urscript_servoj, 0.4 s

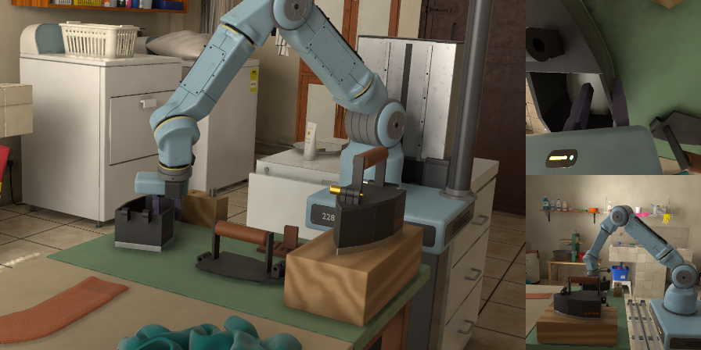R joints 20 46 -12 102 -18 47 -66, 481 -268 52, -22 -12 -97, -50 87 0, 30. Torso joints 520. Base. Camera 1660 542 467, -87 -45 -22, -47 88 6
servoj([0.3471, 0.8016, -0.2011, 1.7772, -0.3198, 0.8281, -1.1550])
rq_move(149)
set_torso([0.520])
set_base([0.000, 0.000, 0.0000])

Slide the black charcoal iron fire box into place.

servoj([0.3473, 0.8054, -0.2007, 1.7771, -0.3185, 0.8238, -1.1530])
rq_move(255)
set_base([0.000, 0.000, -0.0001])
